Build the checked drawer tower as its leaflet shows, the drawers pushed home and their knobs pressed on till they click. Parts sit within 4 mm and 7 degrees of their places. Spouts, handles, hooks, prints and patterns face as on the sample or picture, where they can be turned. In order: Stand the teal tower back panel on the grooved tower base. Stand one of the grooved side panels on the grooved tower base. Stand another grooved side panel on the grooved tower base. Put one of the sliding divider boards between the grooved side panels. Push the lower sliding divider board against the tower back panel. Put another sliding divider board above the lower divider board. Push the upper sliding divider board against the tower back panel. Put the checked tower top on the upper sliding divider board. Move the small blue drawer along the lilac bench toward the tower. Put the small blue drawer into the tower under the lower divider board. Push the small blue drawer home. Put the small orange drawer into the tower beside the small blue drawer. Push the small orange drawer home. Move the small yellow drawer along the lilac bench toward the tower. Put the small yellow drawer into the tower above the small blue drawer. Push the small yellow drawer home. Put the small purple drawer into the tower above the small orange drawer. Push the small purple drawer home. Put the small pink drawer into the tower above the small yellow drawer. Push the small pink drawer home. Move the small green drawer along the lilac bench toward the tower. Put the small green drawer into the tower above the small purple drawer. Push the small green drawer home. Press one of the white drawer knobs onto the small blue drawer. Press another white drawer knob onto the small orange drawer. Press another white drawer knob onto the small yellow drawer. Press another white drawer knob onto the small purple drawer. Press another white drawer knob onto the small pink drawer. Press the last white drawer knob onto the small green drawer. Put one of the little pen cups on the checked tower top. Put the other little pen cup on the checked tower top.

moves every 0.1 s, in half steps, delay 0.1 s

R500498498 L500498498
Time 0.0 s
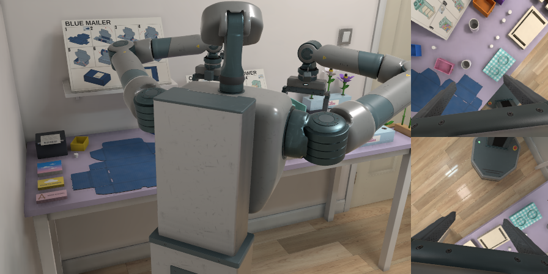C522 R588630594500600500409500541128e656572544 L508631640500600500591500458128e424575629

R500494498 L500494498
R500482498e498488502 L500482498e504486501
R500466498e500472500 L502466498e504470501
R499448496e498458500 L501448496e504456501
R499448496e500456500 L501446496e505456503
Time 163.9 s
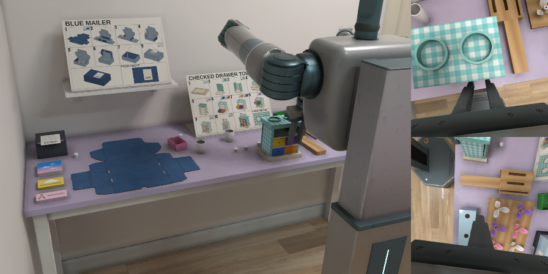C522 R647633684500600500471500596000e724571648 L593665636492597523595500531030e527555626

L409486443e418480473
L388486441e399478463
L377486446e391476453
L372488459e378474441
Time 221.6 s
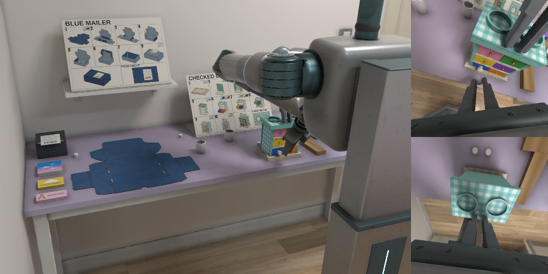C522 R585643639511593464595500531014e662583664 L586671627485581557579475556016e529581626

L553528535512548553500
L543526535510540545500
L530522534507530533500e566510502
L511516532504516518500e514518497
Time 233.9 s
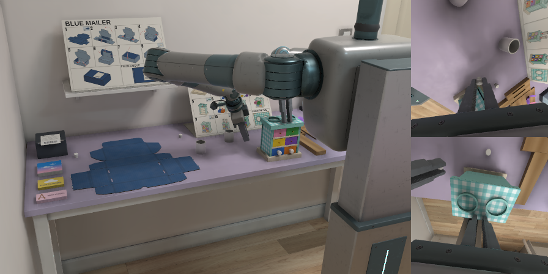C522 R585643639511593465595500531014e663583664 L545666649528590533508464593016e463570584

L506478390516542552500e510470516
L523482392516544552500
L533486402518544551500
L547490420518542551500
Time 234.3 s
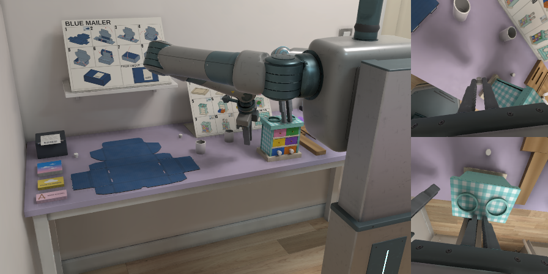C522 R585643639511593465595500531014e662584665 L547662631508592539543462582016e466567588

L558494440518542551500
L570500466518542551500e647526633
L580506484518544551500e678528634
L589510504520542551500e697528626
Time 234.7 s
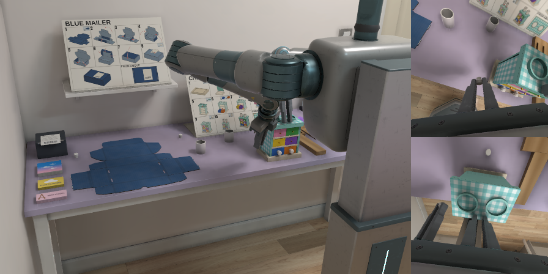C522 R585643639511593465595500531014e662584664 L556662623493588547569470566016e481570603

L596512517520542551500e706532605
L596512524519540549500e701526582
L592512524516538545500e683522557
L571512525514530536500
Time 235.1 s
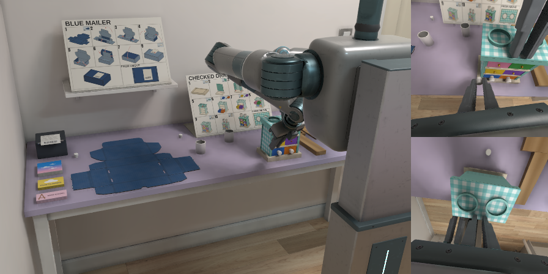C522 R585643639511593465595500531014e662583665 L573664626482577561590488543016e516575623

L547514524510522526500
L518512527
L502508528
L494504520
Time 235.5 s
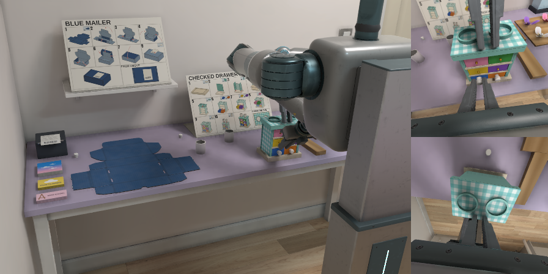C522 R585643639511593465595500531014e662584664 L581666631478571567595500531016e536577628

L496502511
hold
L500500500
hold
hold
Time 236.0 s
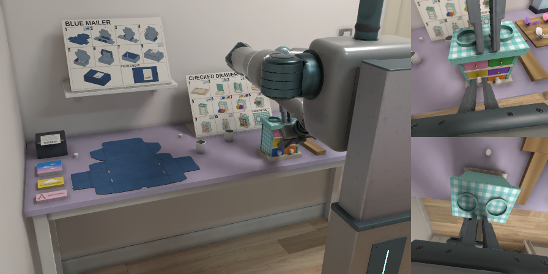C522 R585643639511593465595500531014e662584664 L580667633479571567595500531016e535576628

hold
hold
L500500498
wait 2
L498500498
L496500499
L494500501
L495500505
L496500509
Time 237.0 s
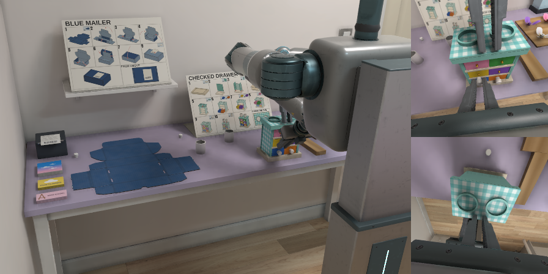C522 R585643639511593465595500531014e662584664 L580667632479571567595500531016e534576627

L496500511
L493500516
R506532490 L492500520
R508532488 L491502523
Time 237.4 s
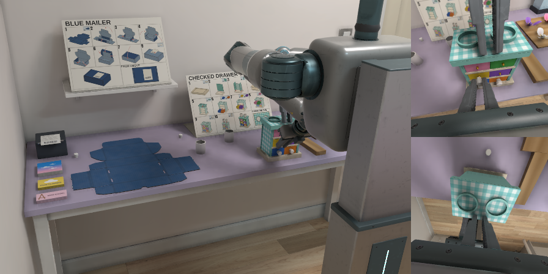C522 R585643639511593465595500531014e662584664 L579667634479571567595500530016e532574627

R507532486 L490504527
L490504521500500502500
hold
L490504521
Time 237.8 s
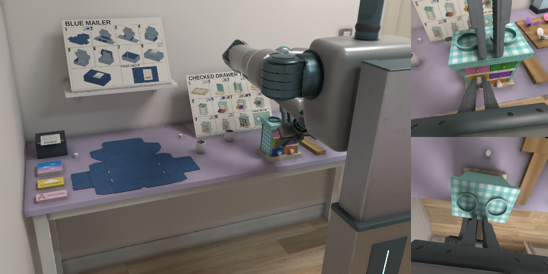C522 R585643639511594466595500531014e663583664 L579667635479572567595500530016e532573627

hold
L493504514
R506530490 L495502505
R506530492 L497500497
R505530495 L500500490
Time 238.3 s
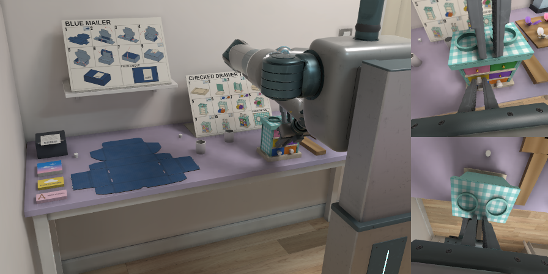C522 R585643639511593466595500531014e662583665 L579667635479571567595500530016e532574627

L502500483
L504500481
hold
hold
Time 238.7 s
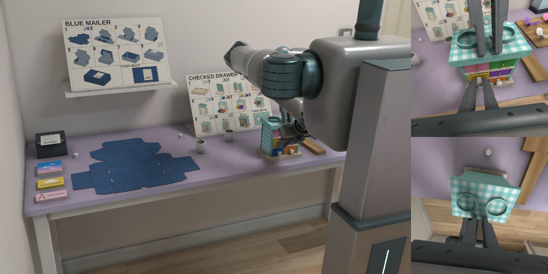C522 R585643639511593465595500531014e662584665 L579667633479571567595500530016e534575628

hold
L497500503
L494500510
L493500514
L491500516
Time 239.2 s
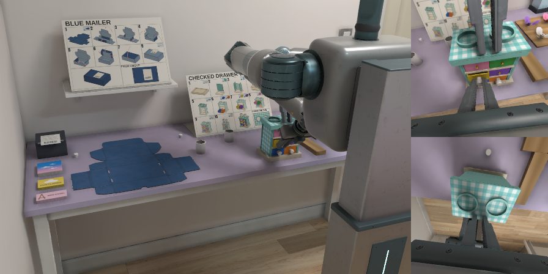C522 R585643639511593465595500531014e662584664 L579667634479571567595500530016e533575627

L494500512
hold
L497500503
L498500500500500500510
L498500498
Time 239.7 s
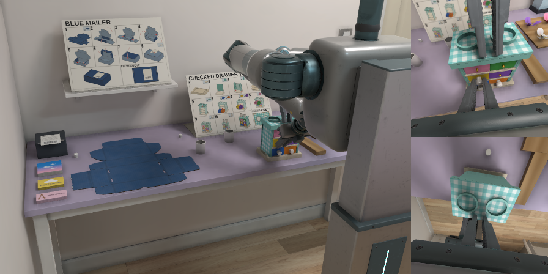C522 R585643639511593465595500531014e662584664 L579667635479571567595500530016e532574627

hold
hold
L500498498
L502490491
L506480480
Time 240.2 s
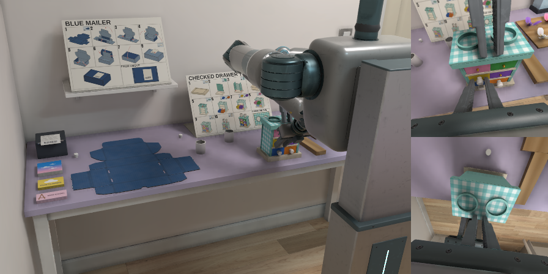C522 R585643639511593465595500531014e662584664 L579667635479571567595500530026e532574627

L507470470502498498500
L499466461501496496500
L475476463502490489500
L446492469502482483497
